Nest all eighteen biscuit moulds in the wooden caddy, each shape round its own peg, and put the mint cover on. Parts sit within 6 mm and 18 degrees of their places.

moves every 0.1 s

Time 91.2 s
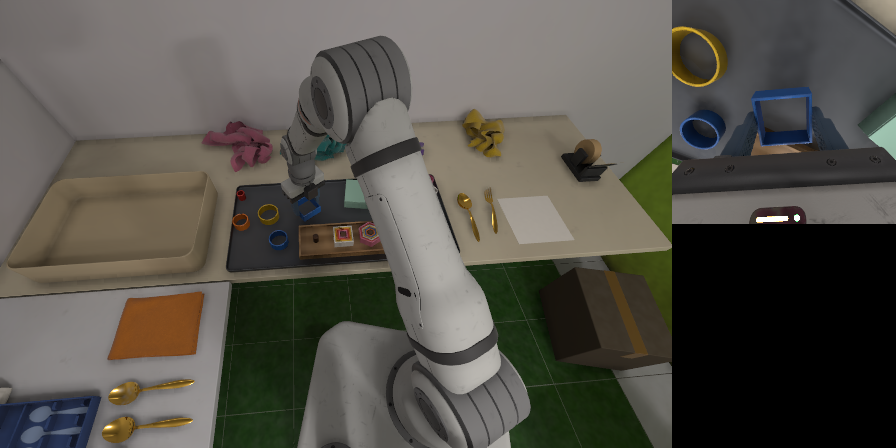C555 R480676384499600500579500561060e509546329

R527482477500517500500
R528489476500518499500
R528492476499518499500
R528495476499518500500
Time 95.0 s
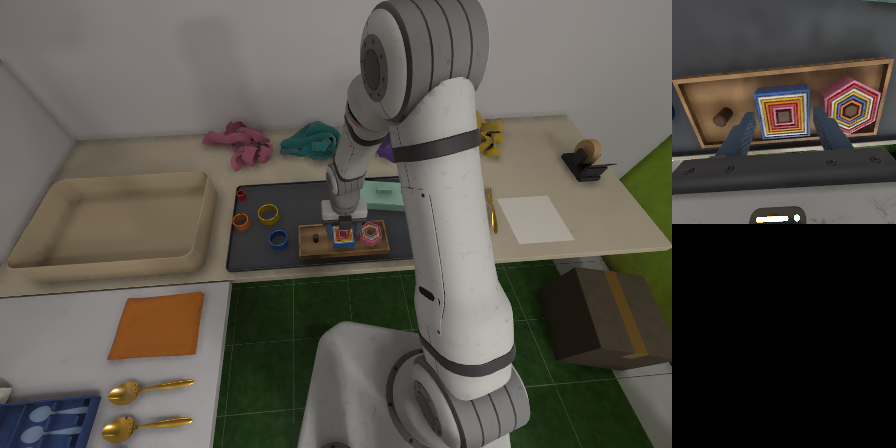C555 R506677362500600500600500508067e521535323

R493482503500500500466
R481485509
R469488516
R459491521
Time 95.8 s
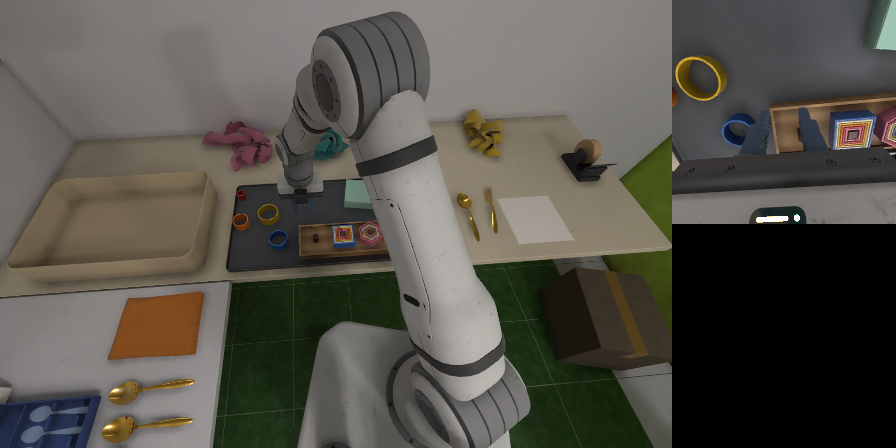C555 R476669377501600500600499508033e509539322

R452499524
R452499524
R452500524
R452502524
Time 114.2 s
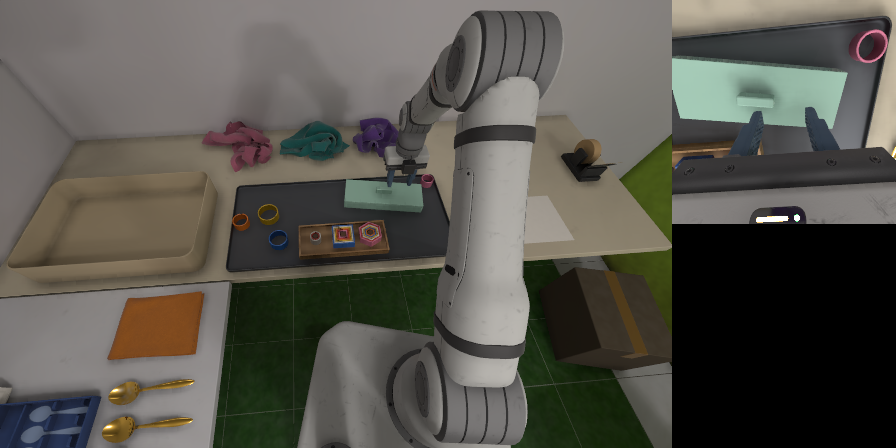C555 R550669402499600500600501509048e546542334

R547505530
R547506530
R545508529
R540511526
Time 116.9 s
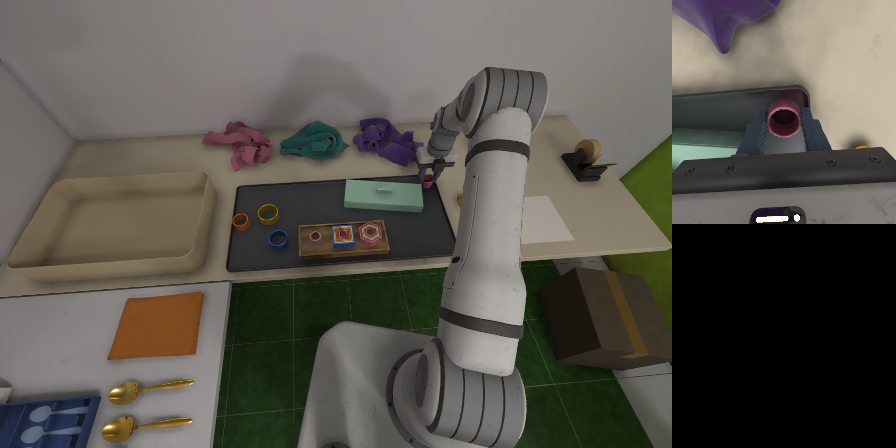C555 R576685418500600500600500509038e562565348

R500486500
R499479499
R497477497
R490479493
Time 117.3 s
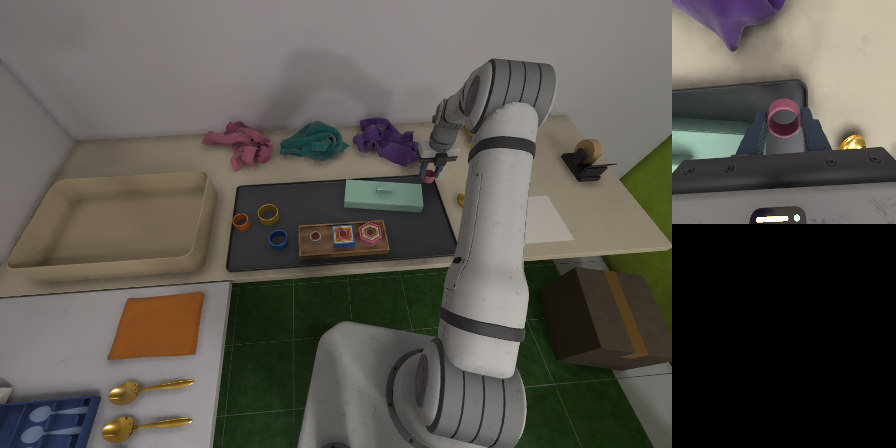C555 R575678418500600500600500509038e561560346

R478483486
R466487478
R457490473499500500500
R454492470
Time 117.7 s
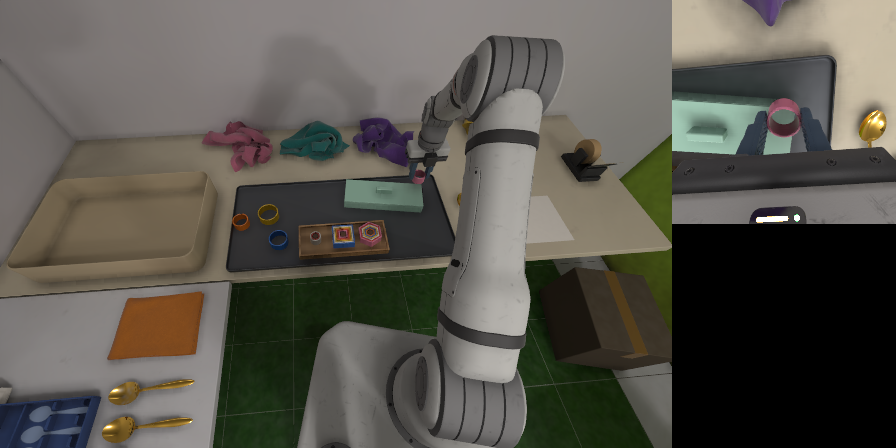C555 R563672410500600500600500509038e554550340

R453494469
R453496469
R453497470
R453497470
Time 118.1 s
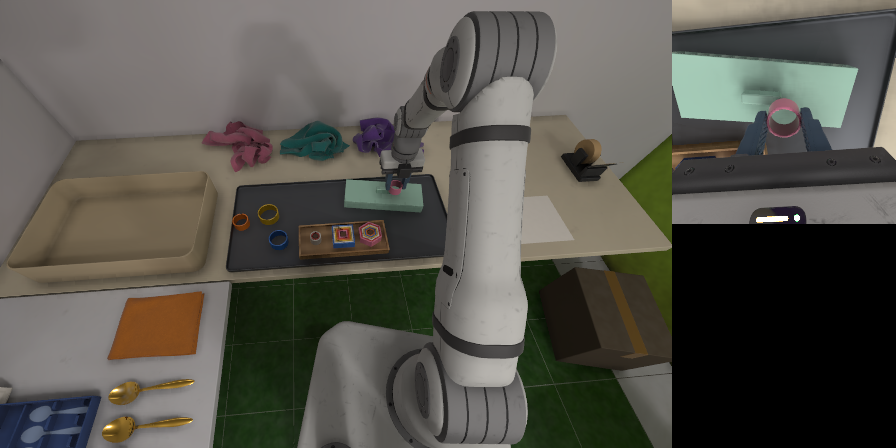C555 R543670397500600500600500509038e543542334

R453498470
R453498470
R453499470
R453500469
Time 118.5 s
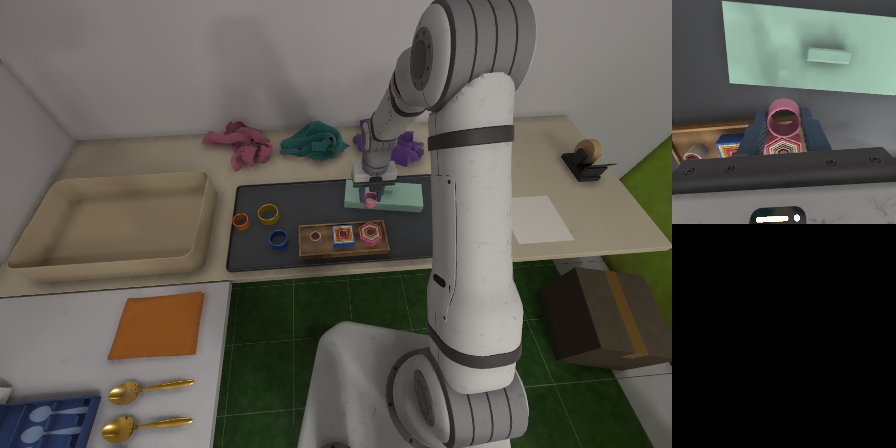C555 R523669384500600500600500509038e533536327

R453500470
R453500470
R453501470
R454502470
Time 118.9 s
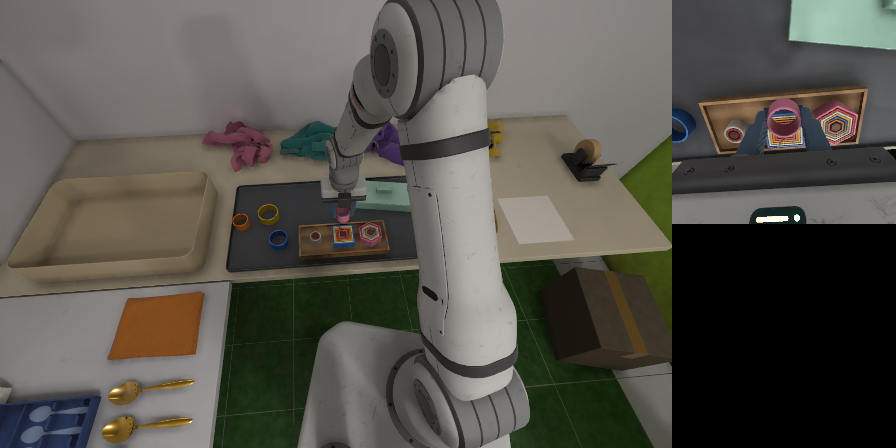C555 R503670371501600500600499509038e522534321

R457503472
R464504477
R474505483
R485504491
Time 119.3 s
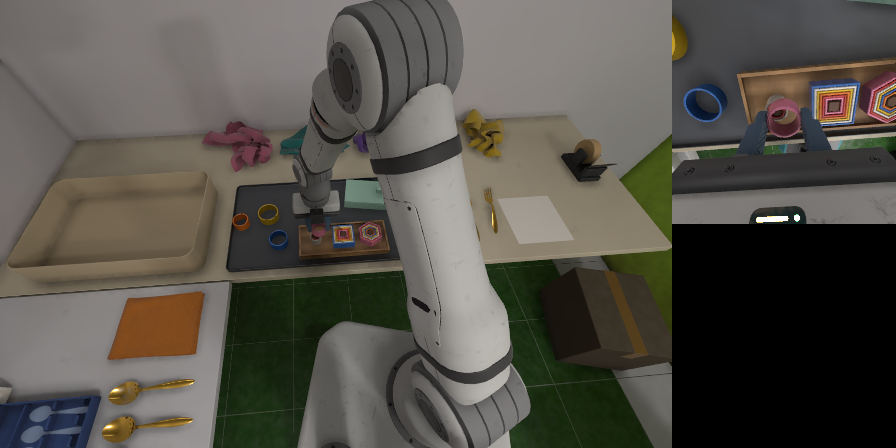C555 R488671361501600500600499509038e513534317

R494502497
hold
hold
hold
R500502500
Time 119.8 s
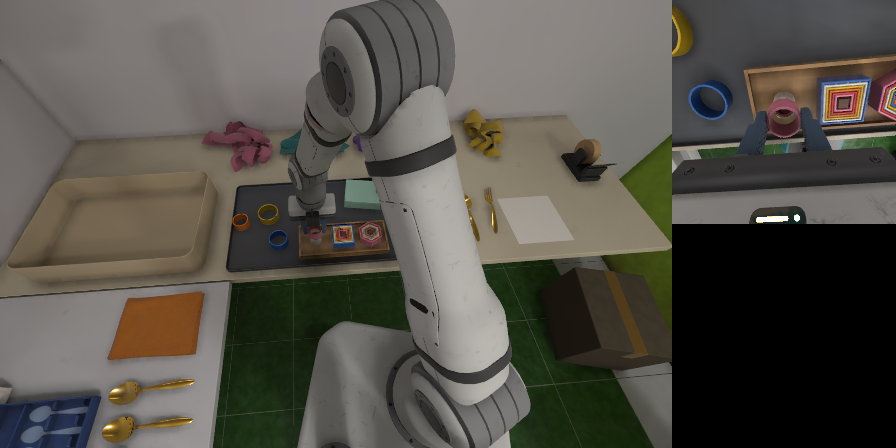C555 R486672361500600500600500509038e512534317

R500504500
R500505500501500500500
R500505499
R501505499
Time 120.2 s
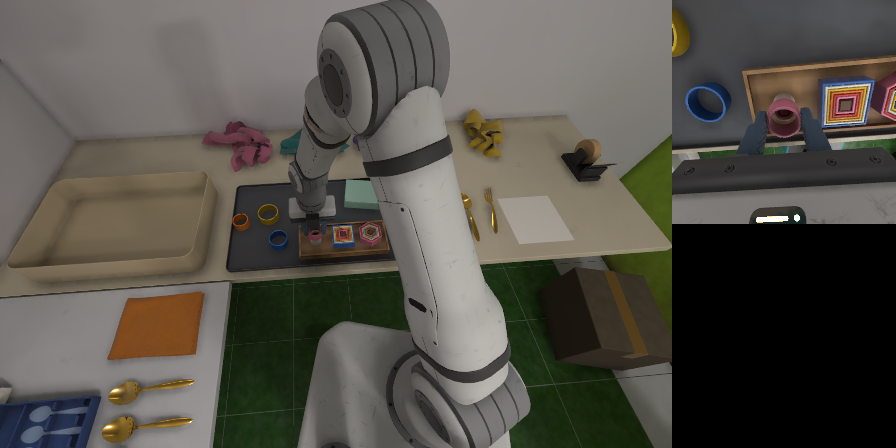C555 R486674360500600500600500509038e511535318

R500505500
R500505501
R500505500
R500506500
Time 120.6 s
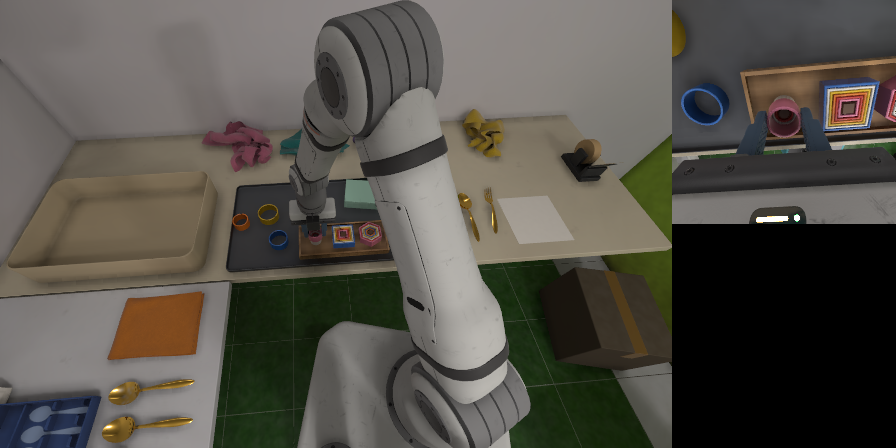C555 R486676361500600500600500509038e510536319

R500506500
R500506500
R500505500
R500505500
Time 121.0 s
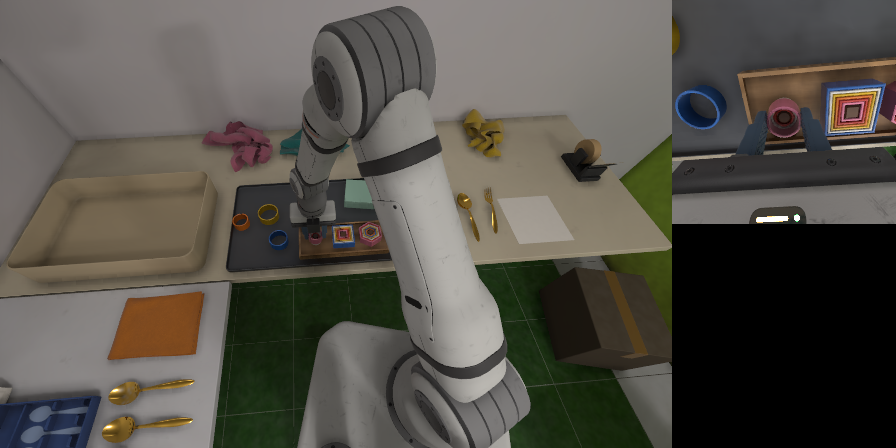C555 R486679360500600500600500509038e510538321

R500506500
R500506500
R500505500
R500503500
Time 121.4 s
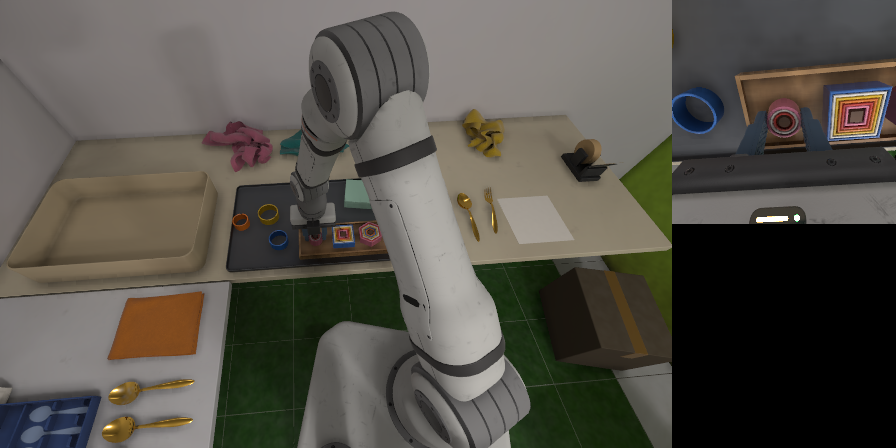C555 R486681361500600500600500509038e509539322

hold
hold
R500500500500500500510
R500498500500500500507
R500490500
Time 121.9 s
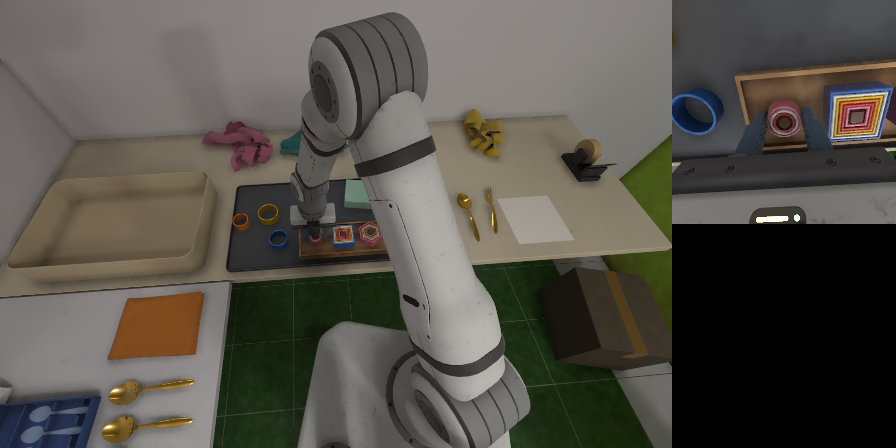C555 R486681360500600500600500509044e509540322

R500481500
R498477500
R493477502500500500511
R479481506
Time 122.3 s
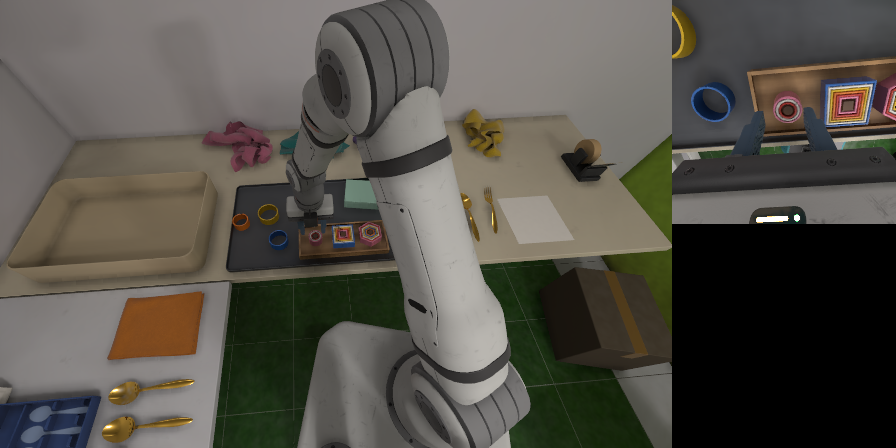C555 R484672361500600501600500509045e511535317

R465485510
R454490513
R448493515
R446497515
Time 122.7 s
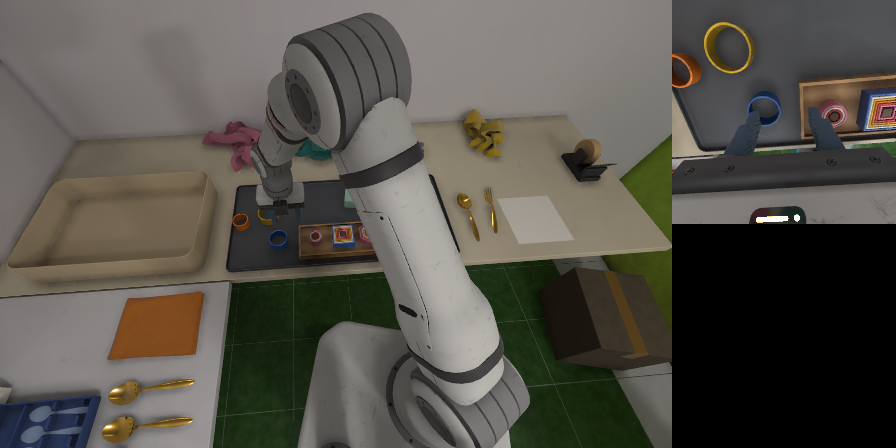C555 R467668366500600500600500509056e503538316

R445500515
R445503516
R446505516
R449510515
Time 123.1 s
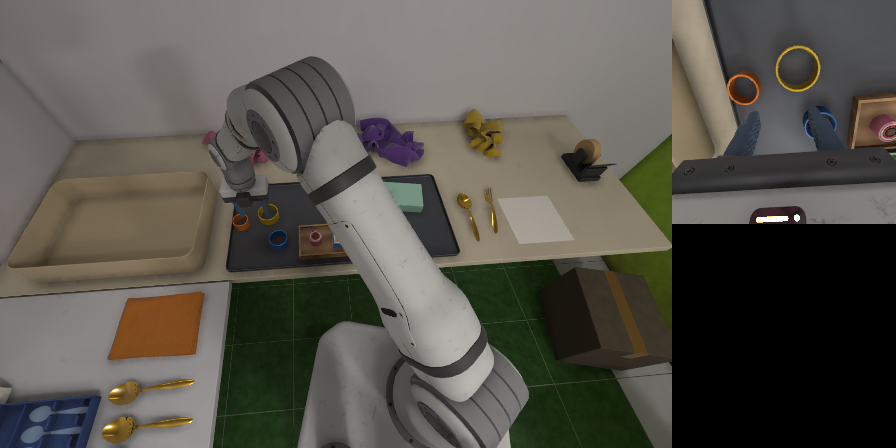C555 R442669373501600500600499509056e492549319

R454513513
R467515509500500501500
R482515505
R494510502
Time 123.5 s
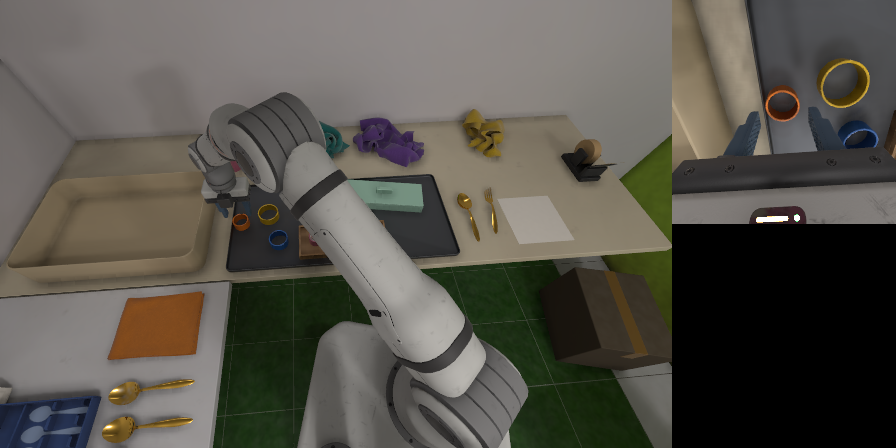C555 R430676376500600500600500509056e483561322

R498503501
hold
hold
R500505500
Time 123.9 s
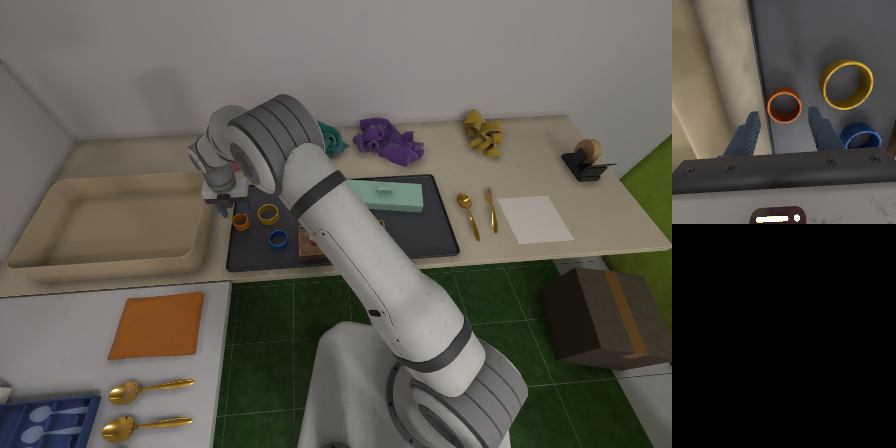C555 R429676377500600500600500509056e483561323

R500511500
R500516500
R500518500
R500517500
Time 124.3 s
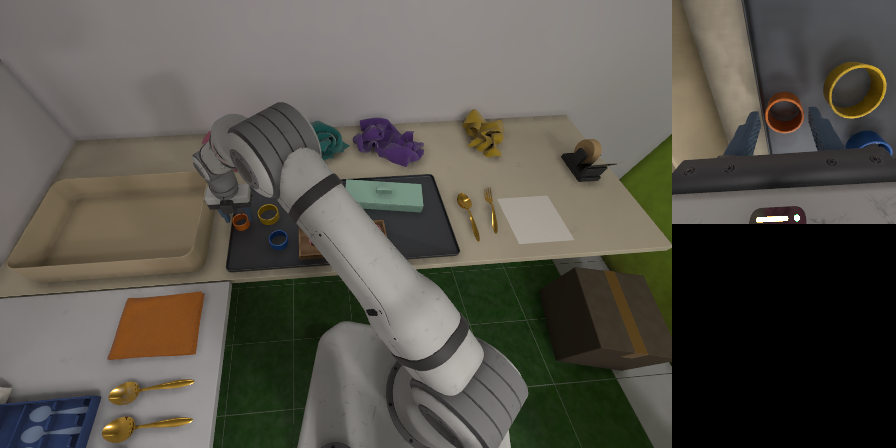C555 R429683376500600500600500509056e481565324

R500512500
R500506500
hold
hold
R500499500500499499479
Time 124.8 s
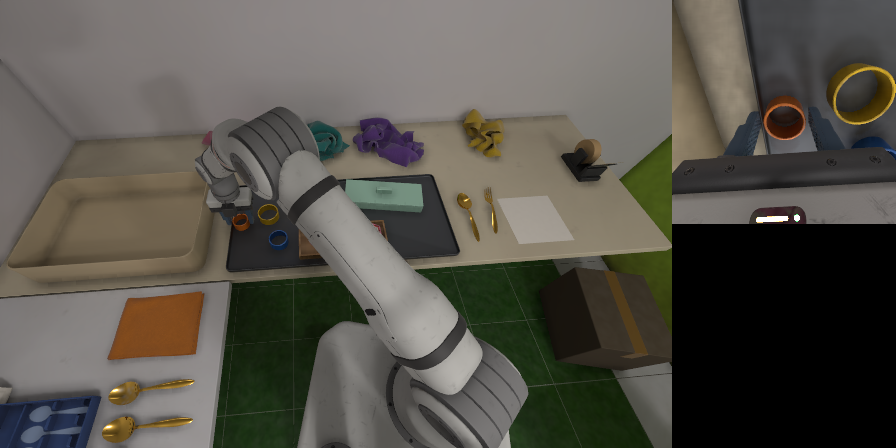C555 R429685377500600500600500509056e481567325

hold
R500500500500500500500
hold
hold
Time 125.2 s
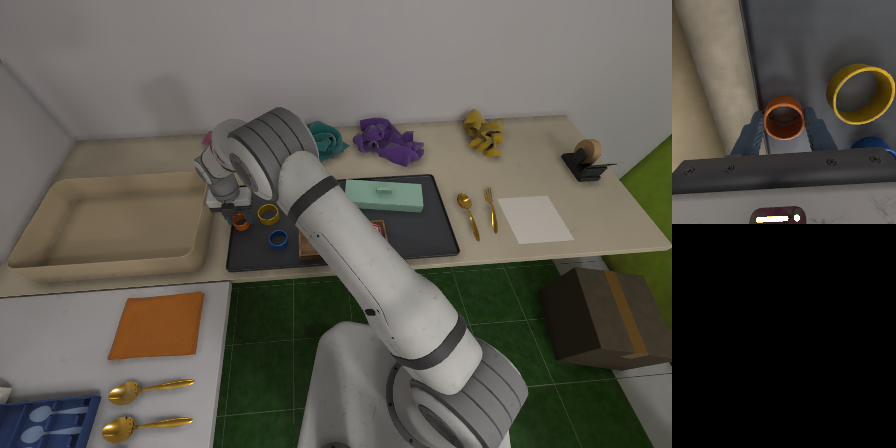C555 R429685377500600500600500509045e480567325

hold
R501498499
R503491499
R507483498
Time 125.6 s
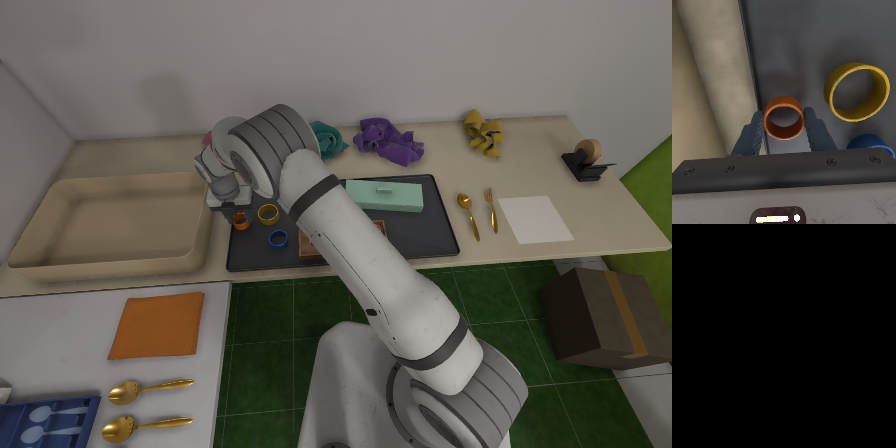C555 R430683376500600500600500509045e481566324

R520476494
R534474490
R545477487
R550483485
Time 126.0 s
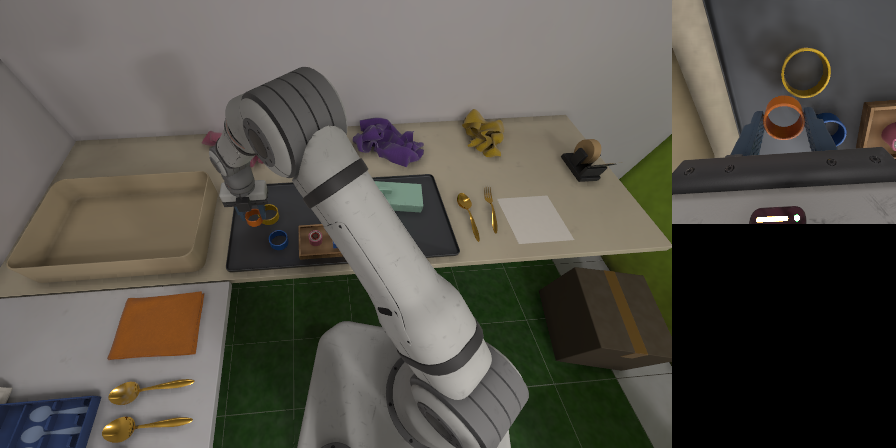C555 R445673372500600500600500509045e489552321

R552488484
R553491484
R554495485
R553498485
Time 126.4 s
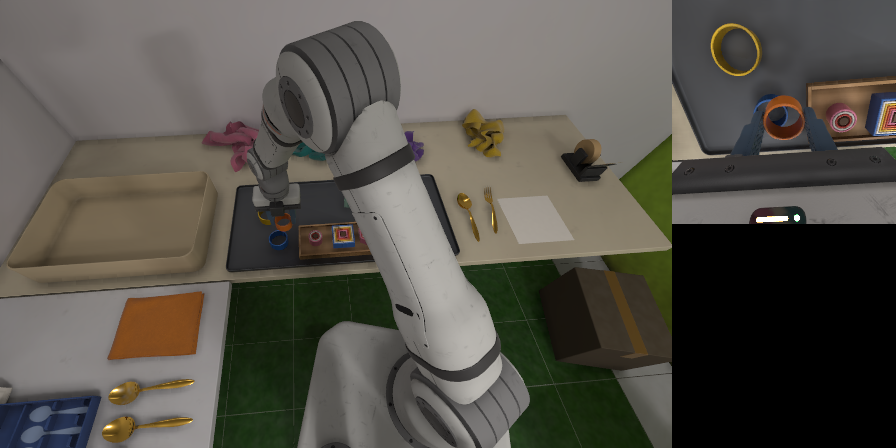C555 R465670367500600500600500509045e501540318

R551500485
R547502486
R535505490
R522506494
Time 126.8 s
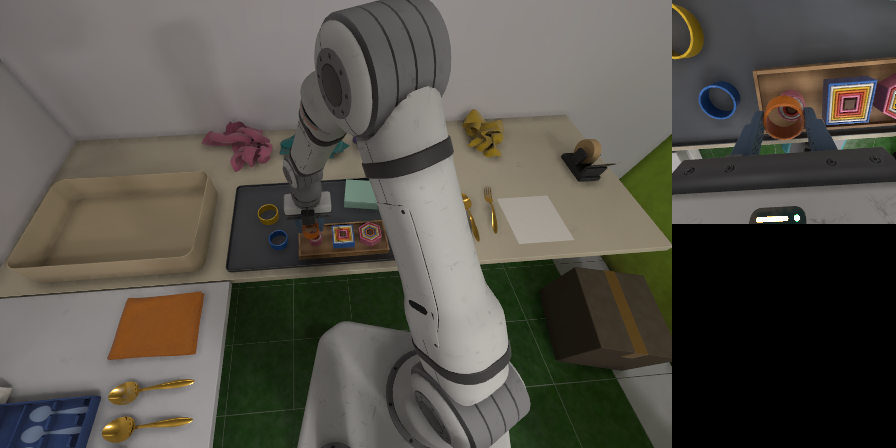C555 R485671361500600500600500509045e511534316

R510504497
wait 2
R500500500
hold
R500502500
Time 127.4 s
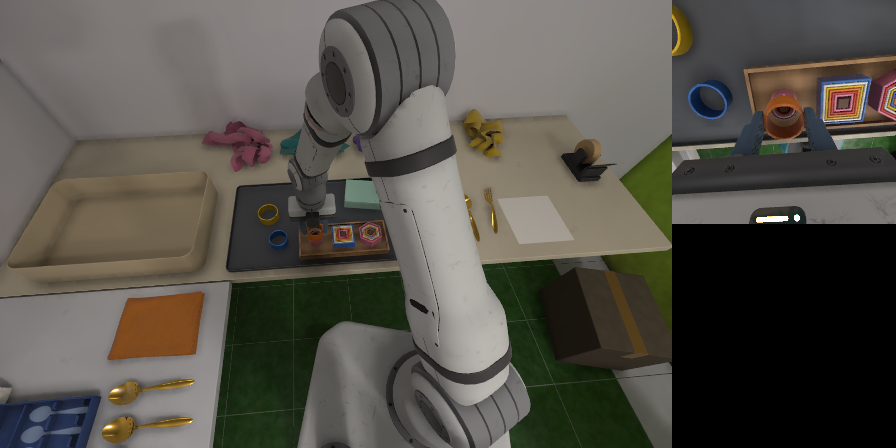C555 R486672360500600500600500509045e512534317

R500503500
R500504500
R500505500
R500505500
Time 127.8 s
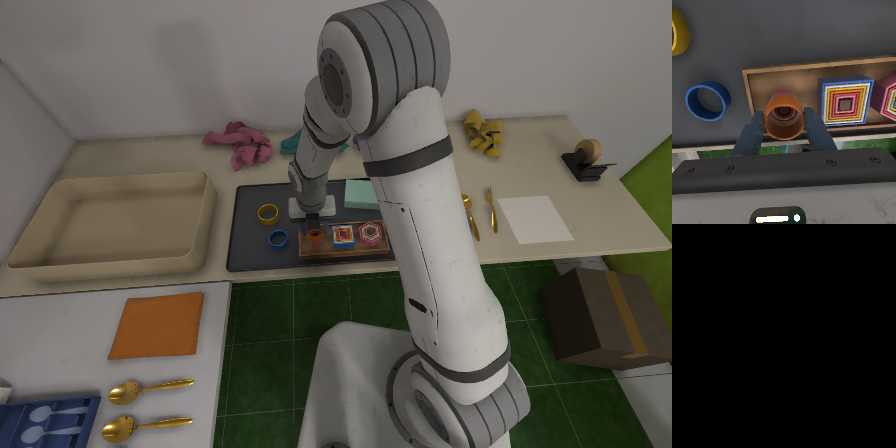C555 R486674360500600500600500509045e511535318

R500505501
R500505500
R500506500
R500506500
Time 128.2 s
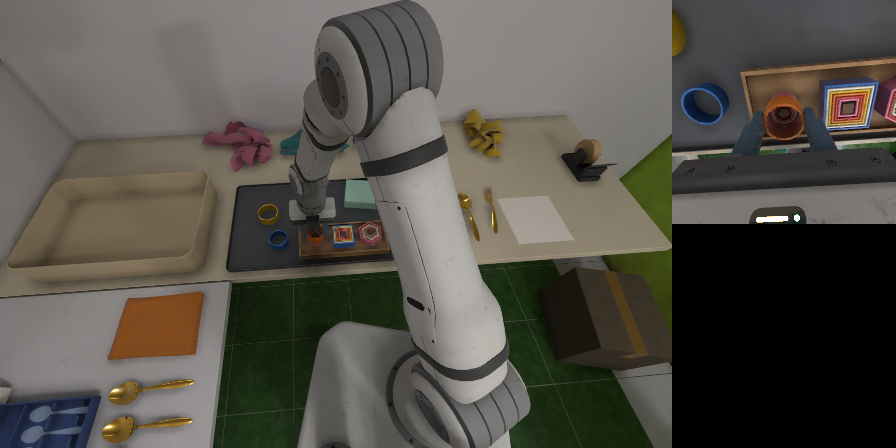C555 R486676361500600500600500509045e510536319

R500506500
R500506500
R500505500
R500505500
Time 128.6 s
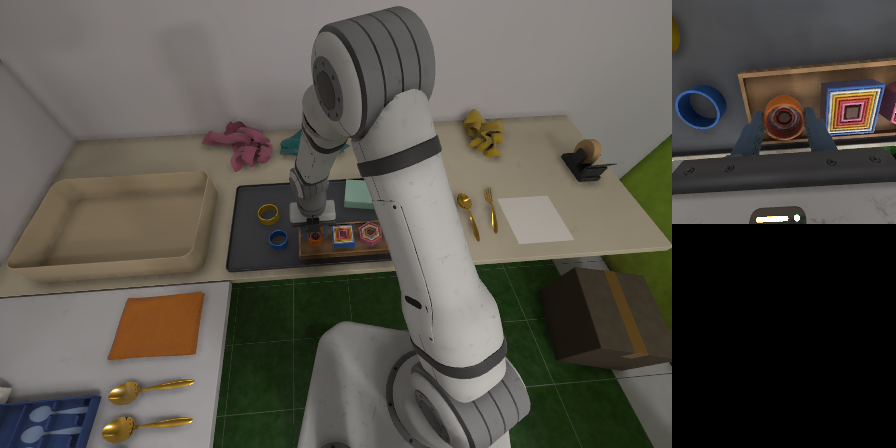C555 R486679361500600500600500509045e510538321

R500506500
R500506500
R500505500
R500503500
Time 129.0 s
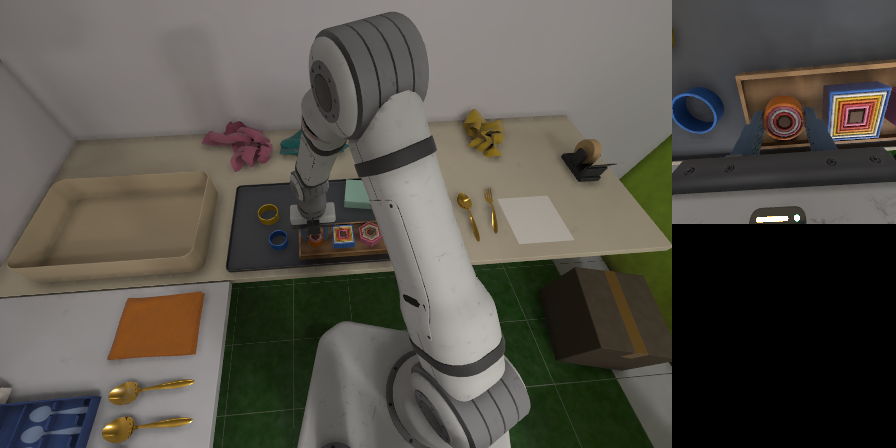C555 R486681361500600500600500509045e509539322

hold
hold
hold
R500500500500500500510
R500498500500500500507
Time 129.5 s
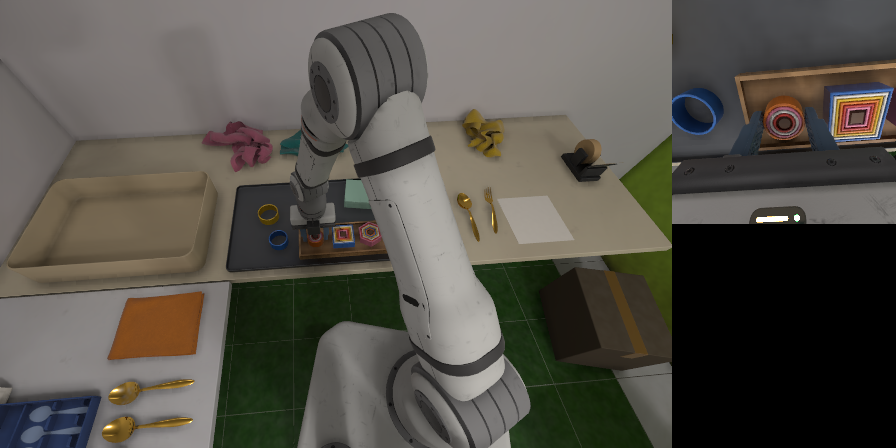C555 R486681361500600500600500509047e509540322

R500490500
R499481500
R495475499
R487475500500500500511
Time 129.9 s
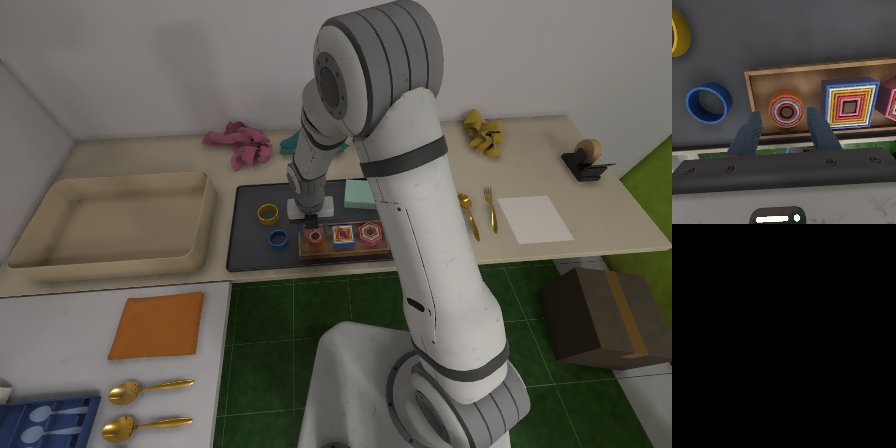C555 R485675361500600500600500509052e510536318

R470481501
R455489501
R448501500
R451509500
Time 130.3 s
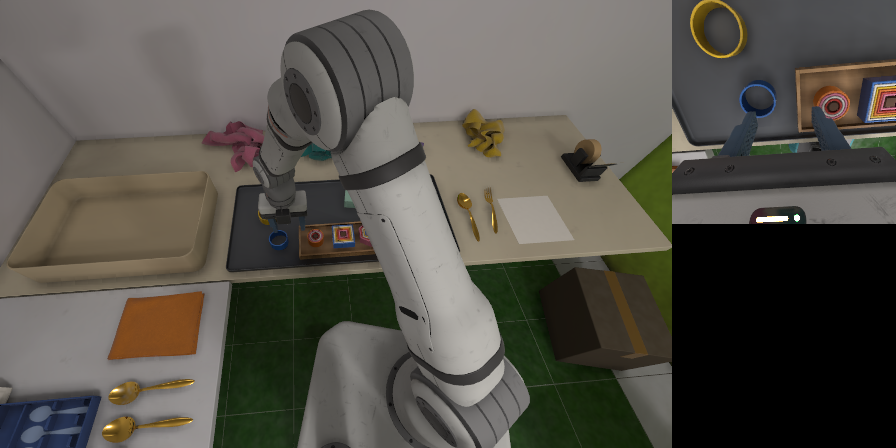C555 R467671361501600500600499509063e503537315

R466515500
R482516501
R494511501
hold
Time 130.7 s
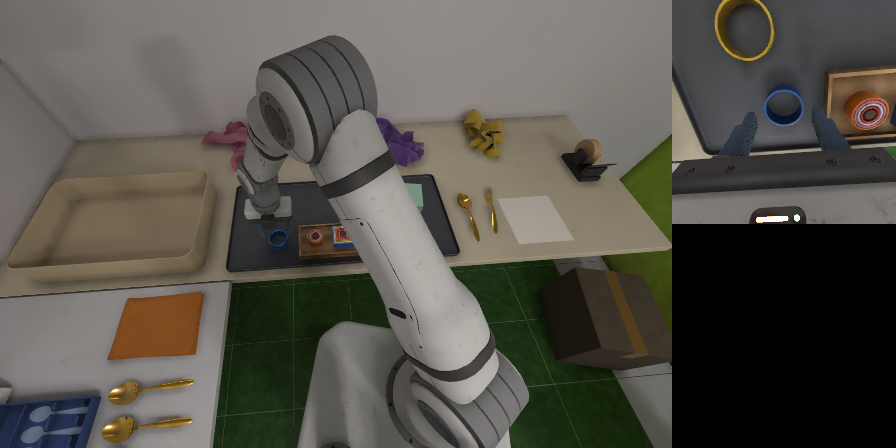C555 R459676361501600500600499509063e496543317

R500500499
hold
hold
hold
R500505500
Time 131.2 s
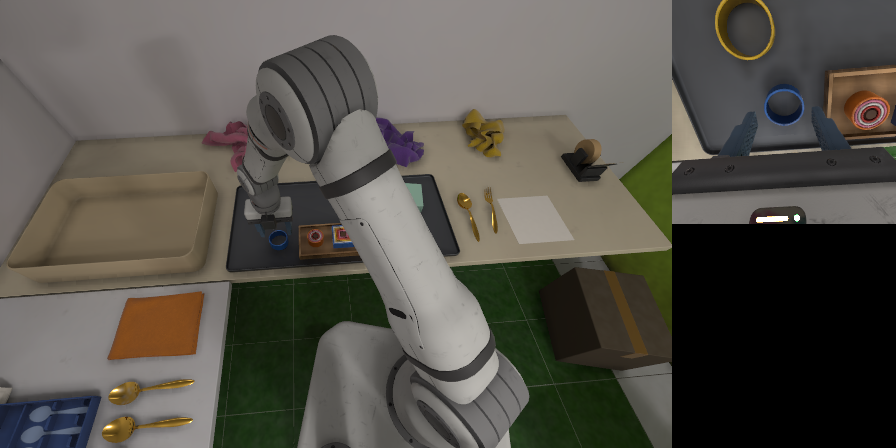C555 R459676361500600500600500509063e496543317

R500510500
R500516500
R500518500
R500517500
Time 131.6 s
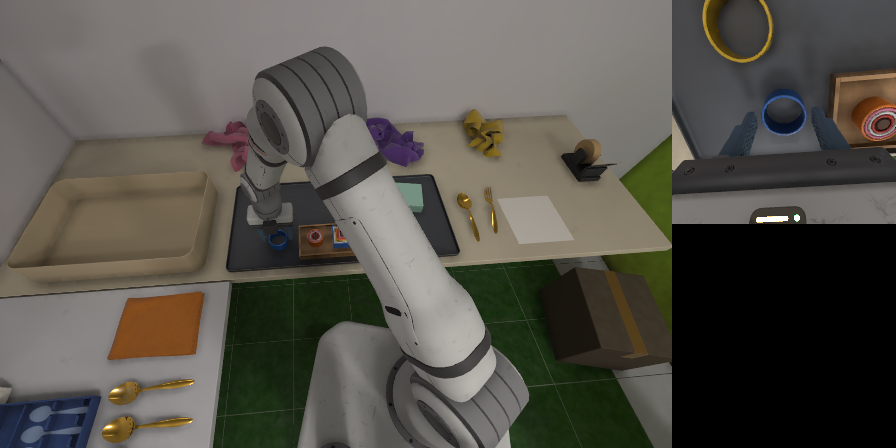C555 R459683361501600500600499509063e494546319

R500512500
R500506500
hold
hold
R500500500500501500479
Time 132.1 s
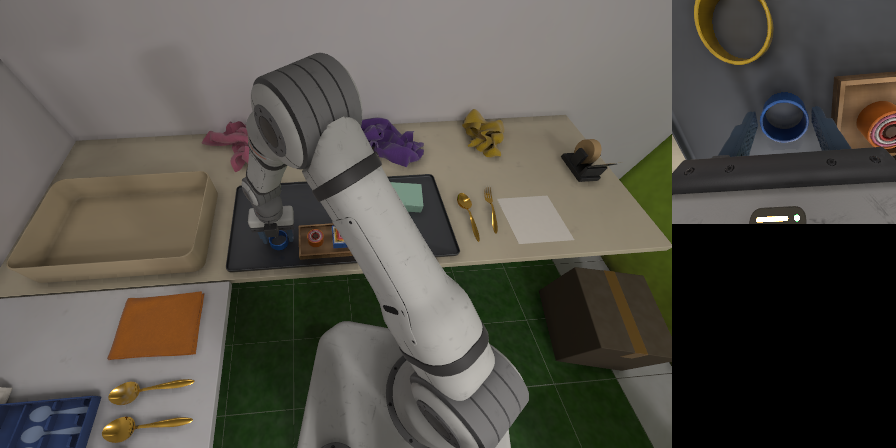C555 R459685361500600500600500509063e493548321

hold
hold
hold
hold
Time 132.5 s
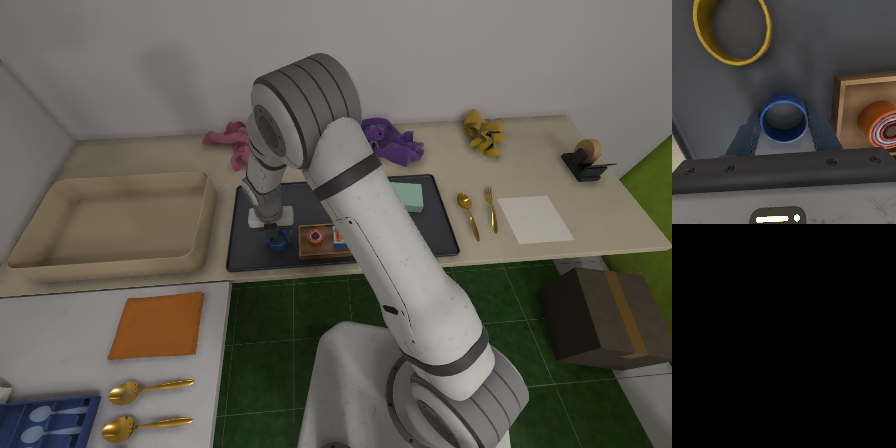C555 R459685361500600500600500508053e493548321

hold
R500498500
R501492500
R504484500
R512476499
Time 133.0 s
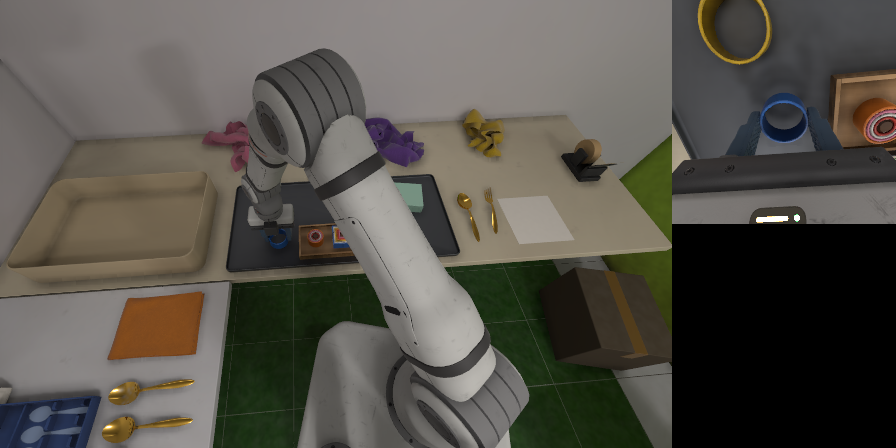C555 R460682361500600500600500508053e495546320

R522471499
R534474499
R542480499
R543489499
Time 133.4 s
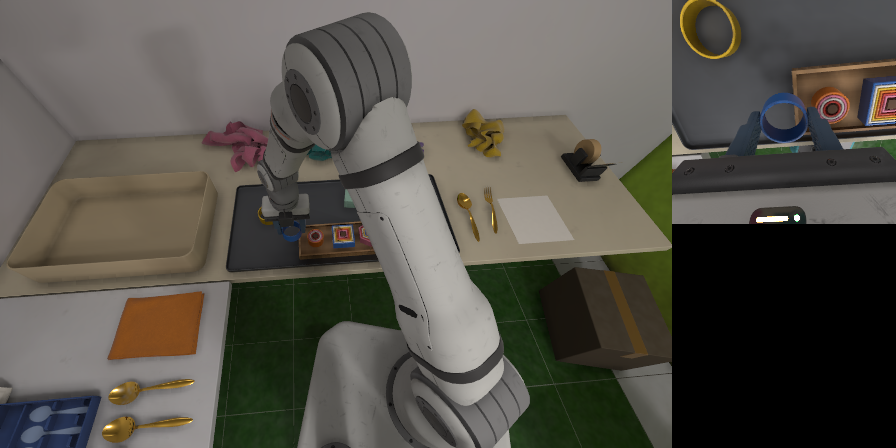C555 R470672361500600500600500509053e505536316

R540496499
R530502499
R519505500
R508504500
